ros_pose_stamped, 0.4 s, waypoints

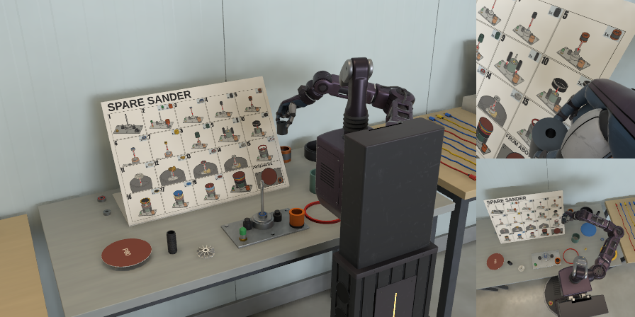R 518 -41 249, -10 45 -89, 97 23 0, 19, tips 12 17 105, 12 61 105, 5 38 53, -8 35 47, -18 35 42. Base. Camera -1074 844 952, 83 -37 -42, -42 -91 -4
pose: {position: {x: 0.5181, y: -0.0406, z: 0.2488}, orientation: {x: -0.601, y: -0.763, z: -0.149, w: 0.186}}
gripper: {position: 0.0194}
thumb: {thumb_x: 0.0121, thumb_y: 0.0172, thumb_z: 0.1045}
index: {index_x: 0.0120, index_y: 0.0607, index_z: 0.1051}
middle: {middle_x: 0.0054, middle_y: 0.0379, middle_z: 0.0527}
ring: {ring_x: -0.0081, ring_y: 0.0352, ring_z: 0.0472}
little: {little_x: -0.0184, little_y: 0.0353, little_z: 0.0423}
base: {forward: 0.0000, left: 0.0000, turn_left: 0.000}

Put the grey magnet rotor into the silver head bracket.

pose: {position: {x: 0.4081, y: 0.0590, z: 0.2422}, orientation: {x: -0.409, y: -0.880, z: -0.102, w: 0.219}}
gripper: {position: 0.0041}
thumb: {thumb_x: 0.0148, thumb_y: 0.0399, thumb_z: 0.0985}
index: {index_x: 0.0156, index_y: 0.0381, index_z: 0.0983}
middle: {middle_x: 0.0054, middle_y: 0.0374, middle_z: 0.0533}
ring: {ring_x: -0.0082, ring_y: 0.0344, ring_z: 0.0481}
little: {little_x: -0.0180, little_y: 0.0349, little_z: 0.0426}
base: {forward: 0.0000, left: -0.0002, turn_left: 0.000}
